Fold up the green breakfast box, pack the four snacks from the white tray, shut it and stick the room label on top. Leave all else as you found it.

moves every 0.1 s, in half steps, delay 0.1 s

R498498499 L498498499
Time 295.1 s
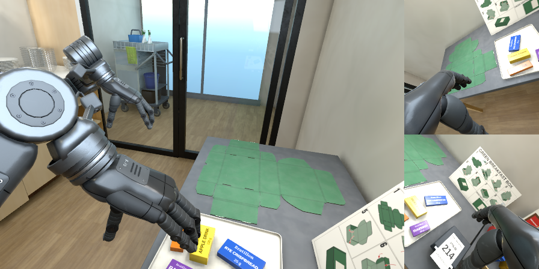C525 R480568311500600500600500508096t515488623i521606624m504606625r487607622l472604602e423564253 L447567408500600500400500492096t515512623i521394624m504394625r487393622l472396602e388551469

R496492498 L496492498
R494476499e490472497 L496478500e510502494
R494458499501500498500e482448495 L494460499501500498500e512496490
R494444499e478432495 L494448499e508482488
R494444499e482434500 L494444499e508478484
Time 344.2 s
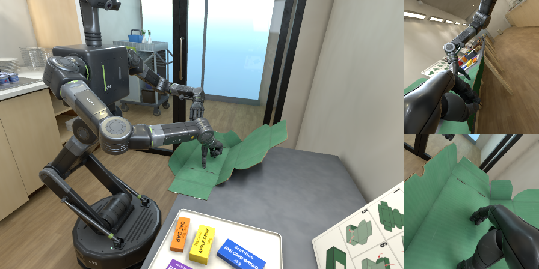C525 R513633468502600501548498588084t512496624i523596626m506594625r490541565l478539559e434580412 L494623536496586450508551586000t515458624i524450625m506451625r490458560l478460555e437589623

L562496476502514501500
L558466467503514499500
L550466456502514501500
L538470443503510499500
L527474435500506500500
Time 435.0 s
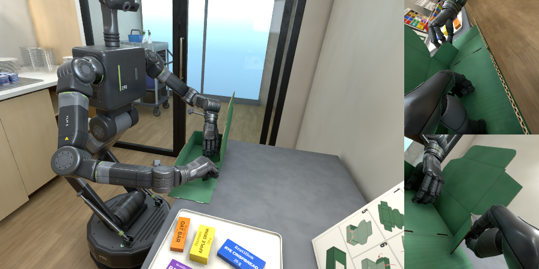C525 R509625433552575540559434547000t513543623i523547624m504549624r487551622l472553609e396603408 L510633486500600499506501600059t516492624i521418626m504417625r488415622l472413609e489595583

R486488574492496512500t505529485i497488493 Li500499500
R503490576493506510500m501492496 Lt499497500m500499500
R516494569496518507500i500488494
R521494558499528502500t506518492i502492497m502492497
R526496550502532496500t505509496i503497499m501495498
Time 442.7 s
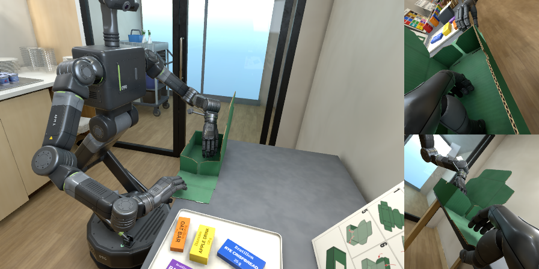C525 R480636416545571555544429555046t515516625i521577626m504578626r487578622l472580609e384604408 L510633486500600499507501600060t515491624i521416625m504416625r488415622l472413609e489595583

R528408510500494500500e509476473 Lm500499500
R525406517500494500500e512476477
R523408530500492500500e513478480
R526412541500492500500t500500499
R529420553502492501500t500501499
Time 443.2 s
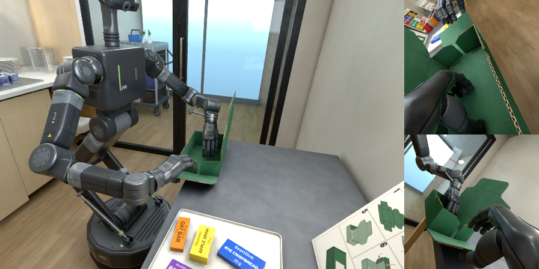C525 R486613423541571557541430558048t515515625i521577626m504578626r487578622l472580609e388598402 L510633486500600499507501600060t515491624i521416625m504415625r488415622l472413609e489595583

R530430563502494501500t500503499
R531442575500494500500
R535452581500492500500t500504500
R535466588500492500500
R537482589501490498500e548508516
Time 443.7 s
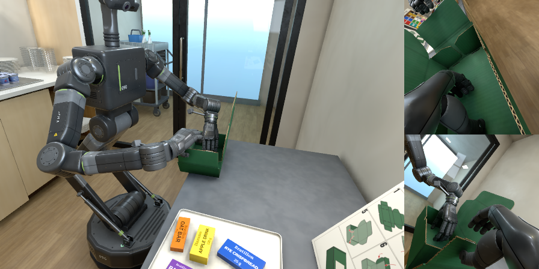C525 R493599439538571559538430560047t515515624i521577626m504578626r487578622l472580609e395597402 L510633486500600499507501600060t515490624i521416625m504415625r488415622l472413609e489595583

R536502591501488498500t500503500
R533516585500488500500t500502500 Lm500501500
R522516557500492500500
R508506520t500501500i500502500m500501500r500502500l500502500
R498484474500494500500t500496500i500505499m500504499r500505500l500504500 Lt499493500
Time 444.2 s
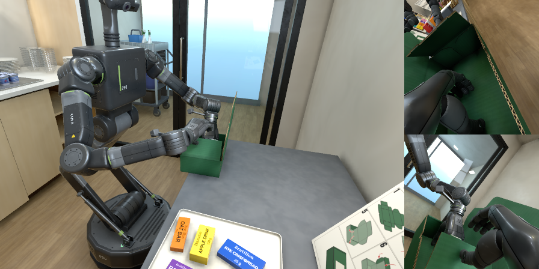C525 R501599459532571563532430564046t515517624i521577626m504578626r487578622l472580609e407600408 L510633486500600499507501600060t515490624i521416625m504415625r488415622l472413609e489595583

R491466439499490502500t500495500l500504500
R486472414497492501500t501494500i500503500m500503500l500503500 Lm501501500
R480492404t501496500
R478510403e479478476
R477518405t500499500
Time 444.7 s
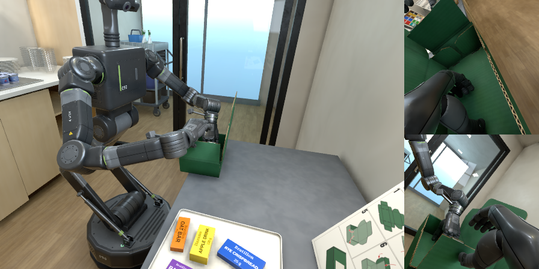C525 R497595441529572563529431566057t515510624i521582625m504582625r487583622l472585609e405594402 L510633486500600499507501600059t515490624i521416625m505416625r488415622l472413609e489595583

R479522406t500501500
R481524411
R488518440 Lt499494500m499500500
hold
hold
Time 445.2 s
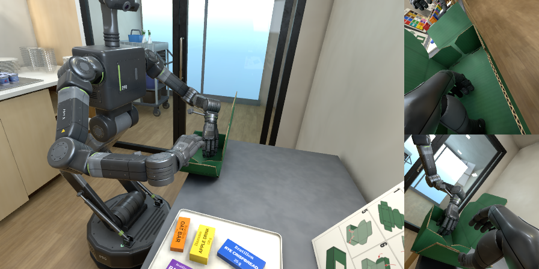C525 R492600421529572564529430566057t515511624i521582625m504582626r487583622l472585609e404591400 L510633486500600499507501600060t515490624i521416625m504416625r488415622l472413609e489595583

hold
R501500503 Lm500500501
R501502498i500501500
R500520469496494503500
R499540436494486503500
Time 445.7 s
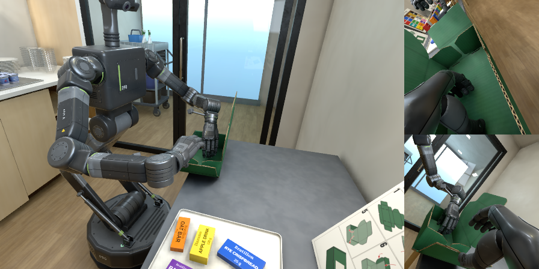C525 R492600421528572563529431566057t515511624i521583625m504582626r487583622l472585609e405590399 L510633486500600499507501600059t515491624i521416625m504416625r488415622l472413609e489595583

R501558433494484503500
R502568454494488503500 Lm500499500
R505566496
R508556531497498501500
R515526562505498498500
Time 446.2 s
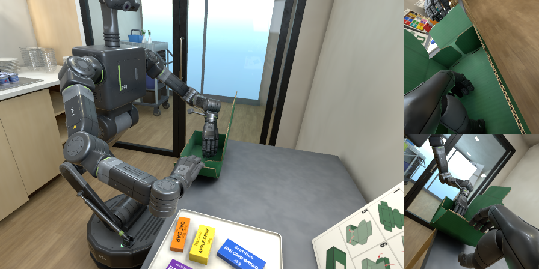C525 R491614409521575563524434571057t515511624i521583625m504582626r487583622l472585609e416587401 L510633486500600499507501600060t515491624i521416625m504416625r488415622l472413609e489595583

R519488575513500496500i500499500e487530516
R518470582521500495500m500501500e485530517 Lm500498500
R517474583523500494500e488534523
R520486587524500492500
R522494588522500493500t500499500i501500500m500502500r500502500l500501500
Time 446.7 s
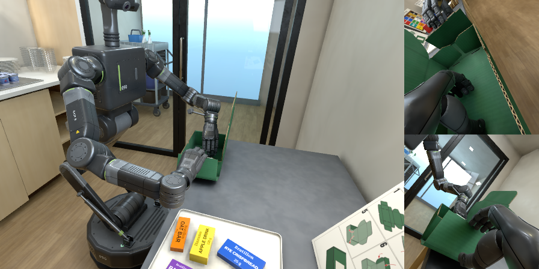C525 R495613427523565572520424562057t515511624i521583625m504582625r487583622l472585609e414595406 L510633486500600499507501600060t515490624i521416625m504416625r488415622l472413609e489595583

R523506586513500496500
R524516580503500499500i500498500r500501500
R520528565488500505500t499497501i499493500
R515524541475502509500t498485502i499497500
R509520522465502511500t496476503i499500500 Lt501494500
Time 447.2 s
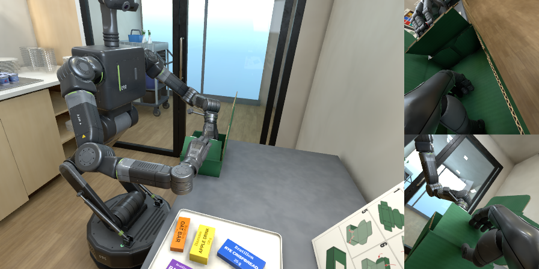C525 R501612446525562575519421559041t518528622i521583625m504584625r487584622l472586609e415600412 L510633487501600499507501600060t514491624i521416625m504415625r488415622l472413609e489595583

R507522522462500512500t495475502i500499500m500498500r500498500l500498500e498482478
R508526524463500515500t494469502i500500501m500499500r500499500l501500500e502480479
R509532522463500515500t494468501i500499500m500498500r500498500l500499500 Lm500500501
R507538522462500512500t493464501m501500500r500500499l500501500 Lt502493501
R507546522462500512500t493463500m500499500r500499500l500499500
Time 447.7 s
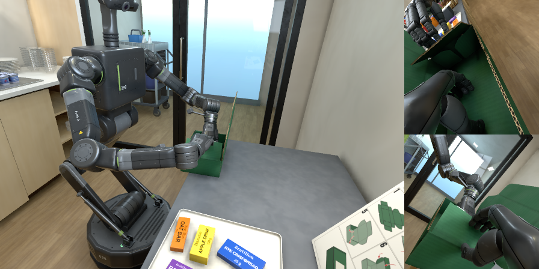C525 R502612448517585551526447580042t518526622i521582626m504583625r487583622l473585609e416593406 L510633486501600499507501600061t514491624i521416625m504415625r488415622l472413609e489595583

R506554519464500513500t492461499 Lm501501500
R503564515463498515500t493473501i500498500m500498500r500498500l500498500 Lt503494500
R503572511464498513500t496490502i500497500m500499500r500494500l500494500
R506504497500500500500t497502501i500492499m500497499 L505502498500500500500t504495500
Rt497510500i500489499m500494499 Lm499500500
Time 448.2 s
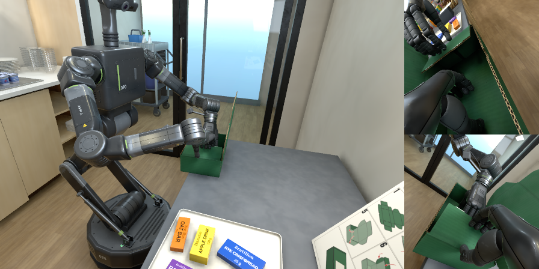C525 R503613450509597523530476592041t520525621i521580625m504582625r487580622l473582609e422588405 L510633487501600499507501600059t514489625i521416625m505416626r488415622l472413609e489595583

R504500497t498514498i500488499m500492499r500503500l500502500 L504502497t503496500
Rt500516496i500489498m500492499r500501500l500499500 Lt501497500
Rr500494500l500494500 Lt500498500
R498500508 Lt499498500m500499500
Rt500502499i500503501m500502500r500498500l500499500 Lt499499500
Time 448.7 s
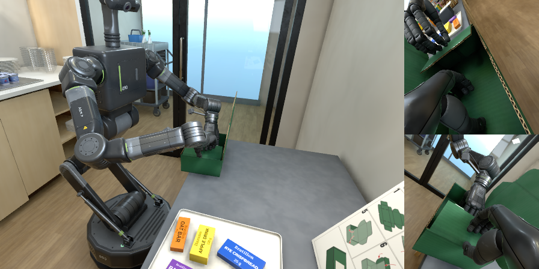C525 R503613449510595529530469590020t516533622i521565623m504571624r487575622l473576609e420589405 L511633486501600499507500600058t517489625i521416625m504416625r488415622l472413609e490595583

Rt500488502i500512502m500508501r500507500l500507500
Rt499474504i500519503m500511502r500511500l500508500
Rt499478503i500518502m500509501l500506500 Lt499499499
Ri500513501l500505500 Lt498500499
Ri500509500
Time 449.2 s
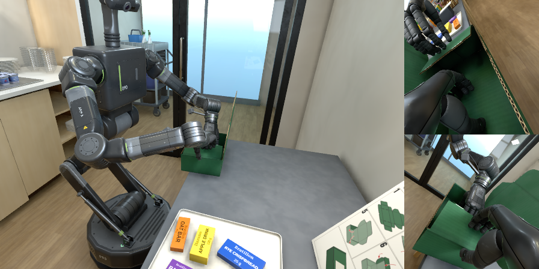C525 R504613449511595530529469590051t515515624i521580625m504582625r487582622l473582609e420589405 L511633486501600499507501600059t517489625i521416625m504415625r488415622l472413609e489595583

Rt500498500
Lt498500500
Ri500498500
Ri500496500 Lm501500500
Ri500495500 Lt497500500
Rm500501501
R499502502i500496500 Lt497501501
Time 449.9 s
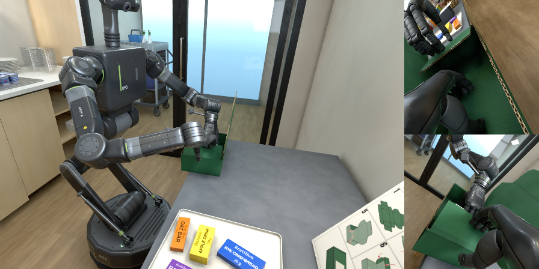C525 R504613450511595530529468590059t515510625i521586625m504583625r487583622l473586609e420590405 L510633486501600499507501600059t516490624i521416625m504415625r488415622l472413609e489595583

R500516509502498501500
R501530516501498503500
R501534521490498506500i501500500 Lm499500500
R499532520476500508500i500501500 Lt498501500
R498528517468500510500
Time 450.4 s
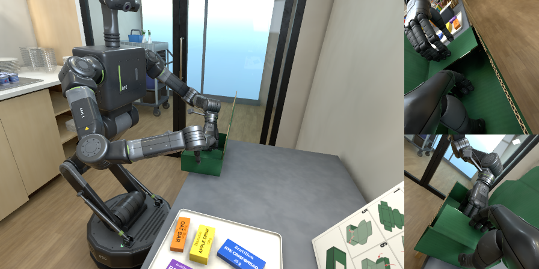C525 R504619452508596526529473592058t515510625i521582625m504584625r487583622l473586609e422590407 L510633486501600499507501600059t515490625i521416625m504416625r488415622l472413609e489595583

R496524512466500509500i500499500r500499500l500499500
R498520508469500508500t500505500i500497500m500498500r500494500l500494500 Lt498502499
R500518504476500508500t500508500i500495500
R500516500486500506500i500497500
R497514496t501507499i500497500m500497499r500499500l500497500
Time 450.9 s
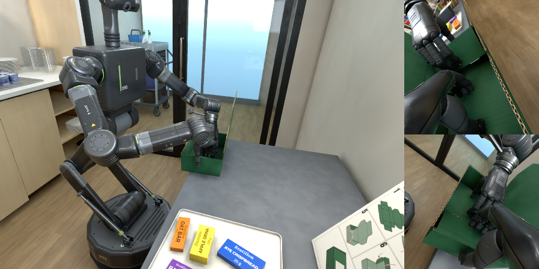C525 R503625453500600501531499595053t515513625i521579625m504583626r487579622l473580609e427588407 L510633486501600499507501600059t515490624i521416625m504416625r488415622l472413609e489595583

R496512495t500507499i500497500m500496499r500499500 Lt498502500
R496512495i500496500r500498500l500497500
R497512494t500505500i500496500m500496500l500497500
R497512494t501505500i500496500r500498500l500497500 Lm501500500
R497510494m500497500r500498500l500497500
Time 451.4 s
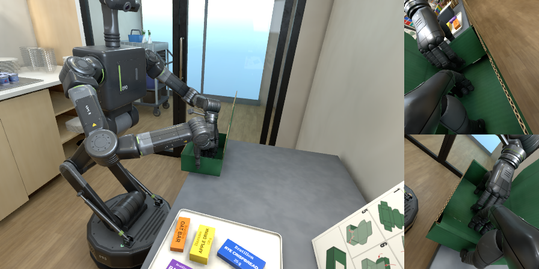C525 R503627452499600500531500595043t515519624i521575625m504578625r487577622l473576609e426588407 L510633486501600499507501600060t515490624i521416625m504416625r488415622l472413609e489595583

R496508495t500504499i500496499m500497500r500497500l500497500
R497506494t500504499m500497500l500497500 Lt498503500
R495504493t500504500i500496500m500497500r500497499 Lt499503501m499500500
R495502493503500499500r500497499
R495500493t500503500i500497500m500498500r500499500l500498500
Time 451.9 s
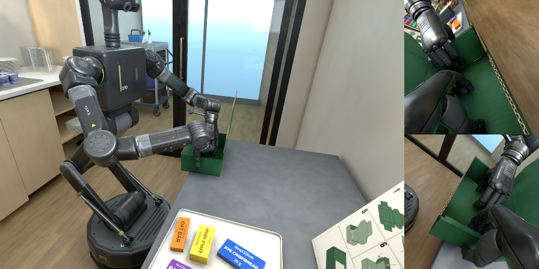C525 R502629450499600500531500595034t515524624i521572625m504574625r487574621l473572609e424589407 L510633486501600499507501600060t515491625i521416625m504416625r488415622l472413609e489595583

R496498491505500498500t500503500i500496500m500497500l500497500
R496494491508500497500t500504499i500496499m500497500
R496494491509500496500t500504499i500494499m500496499l500498500
R497492492509500496500t500505499i500494499m500496499r500499500l500499500
R497496494509500496500t500505499i500494499m500496499
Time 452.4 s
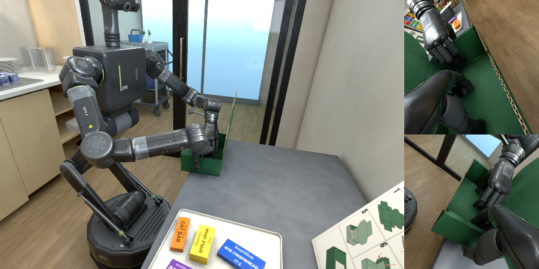C525 R501629449502600506530494595026t516530623i521570625m504572625r487573621l473569609e422590406 L510633486501600499507501600060t515491625i521416625m504416625r488415622l472413609e489595583

R497498496511500497500t500505499i500494499m500496500r500499500 Lt499503499
R497498496511500497500t501506499i500493499m500496500r500499500
R499496497511500497500t501507498i500492498m500495499r500498500l500499500
R499494497508502497500t501509498i500491498m500494499
R498492499508502497500t501510498i500491498r500498500
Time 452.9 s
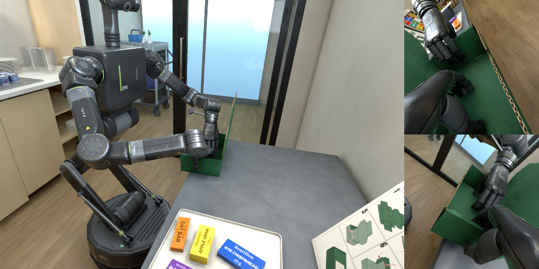C525 R501629448504599515530484594022t516532623i521568625m504569625r487571621l473569610e420591406 L510633486501600499507501600060t515491624i521416625m504416625r488415622l472413609e489595583

R498492499t501511497i499491498m500494498r500498500l500498499
R498494499504500497500t501513496i499490498m500493498
Rt501515495i499489497r500498499 Lt500501500
Rt501516495i500488497m501493498r500497499 Lm501500500
R500496500500500500500t502517494m501492497l500499500
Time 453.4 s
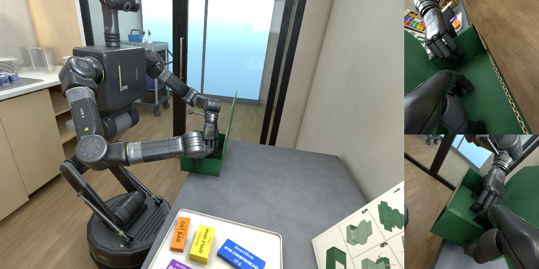C525 R501628448505598518530481594020t515532623i521566625m503568626r487570621l472568609e419592406 L511633486501600499507501600061t514492624i521416625m504415625r488415622l472413609e489595583

Rt502519493i499487496r500498500
R498496499503500499500 Lt500500501m500501500
Rt502521493i499486496m500491497
Rt502522492i500485496r500497500l500498500
Lt501500500
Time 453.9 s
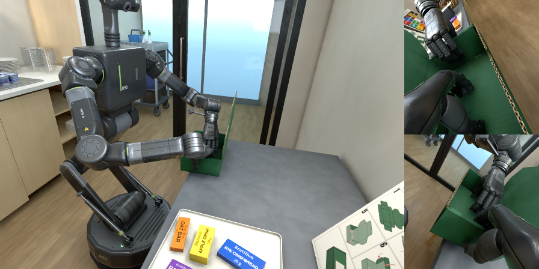C525 R501628448505598519529480594019t516533623i521566625m504568626r487569621l472569609e419592406 L511633486501600499507501600060t514491625i521416625m504416625r488415622l472413609e489595583

Rt502524491i499484495m500490497
Rt503525490i499483494m500490496r501496499
hold
Rt503527489i500482494m501489496l501498500
Lt501500500
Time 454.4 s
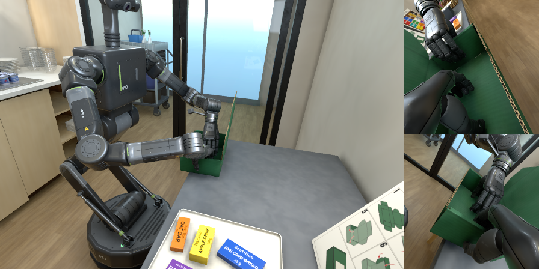C525 R501628448505598519529480594018t516533623i521565626m504567626r488568622l473568609e419592406 L511633486501600499507501600060t515491624i521416625m504416625r488415622l472413609e489595583

hold
hold
Lm500499500
hold
R499498502503500499500 Lt501499500
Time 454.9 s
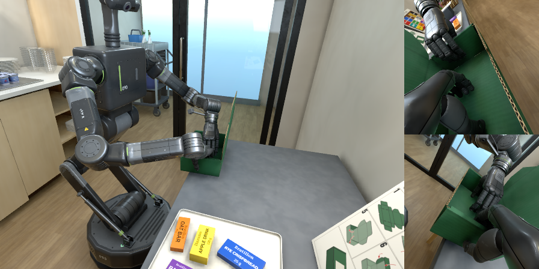C525 R501628448506598519530480593015t516534623i522563625m504565625r488567621l473567609e419592406 L511633486501600499507501600061t515491624i521416625m504416625r488415622l472413609e489595583

R499498502505500498500
R499496502508502497500
R499496502508502497500
R499496502505500498500
R499496502t502525489i498487495m500493497r500498500l499498500 Lt501498500
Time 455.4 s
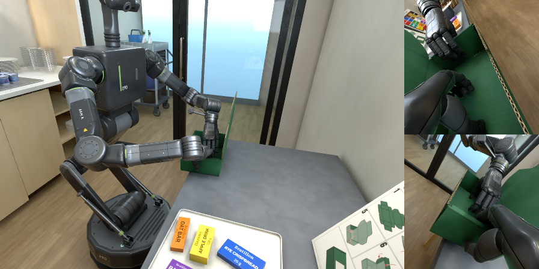C525 R501628448507597524529475592012t516535623i522561625m504563625r488566621l473567609e418593406 L511633486501600499507501600061t515492624i521416625m504416625r488415622l472413609e489595583

Lm499500501
Li500499501
Rr500497499l501497500
Lt501498500
Lm500499500
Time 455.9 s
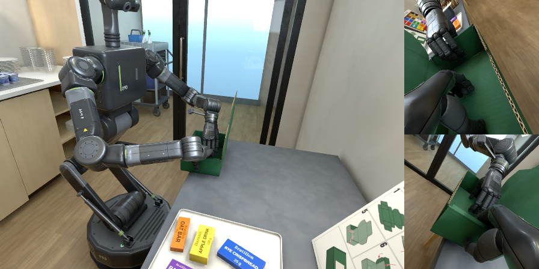C525 R501628448507597524529475592012t516535623i520561625m504563625r488565621l473567609e418593406 L511633486501600499507501600060t515491624i521416626m504416626r488415622l472413609e489595583

hold
Li500499499
Lm500499500
R499496502503502499500
R497496501505502498500
R496496500508502497500
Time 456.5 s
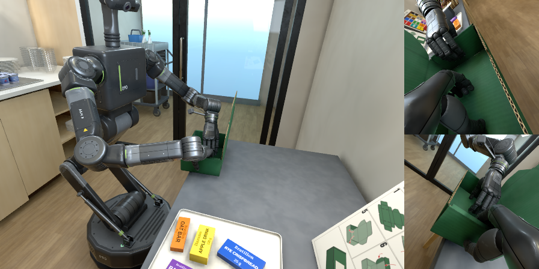C525 R501628448507597525529474592011t516536623i520561625m504563625r488565621l473567609e418593406 L511633486501600499507501600060t515491624i521415625m504416625r488415622l472413609e489595583

R496496498510502498500 Lt500498501
R496496498508504497500l500496499 Li500501501
R498496499505502498500t503526489i500486495m501491497r500498500e491498495 Lm500498501
R498496499
Rm500493497
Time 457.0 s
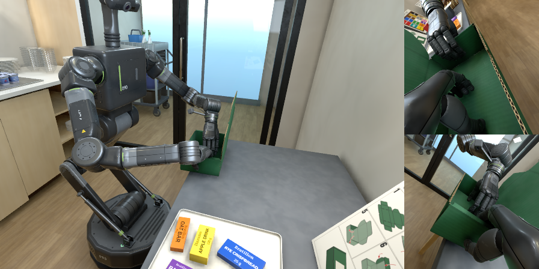C525 R500628448509595530529468590009t516537622i520560624m504562624r488564621l473567609e416594406 L511633486501600499507501600060t515490625i521415626m504415625r488415622l472413609e489595583

Rr500497499
Ri500489496 Li500500499
Lt500499499
hold
hold
R499498502 L497470505t501499500
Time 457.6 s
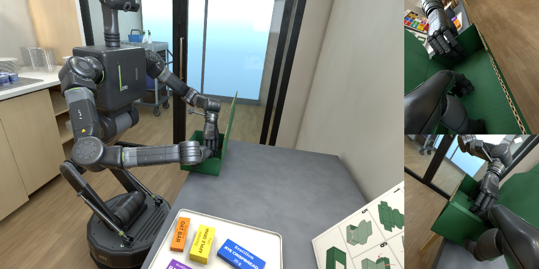C525 R501628447509595530529469590006t516538623i521558624m504560624r488562621l473566609e416593406 L511633486501600499507501600060t515490624i521416625m504415625r488415622l472413609e489595583

R499500502 L499438506m501499500
Rt501524488i499485495m501492497l500497500 L502416505
R497500496i499483494r500499500l500499500 L500414504t500501500m500501499
R508498468 L500414504t499501500
R519498438 L501420512
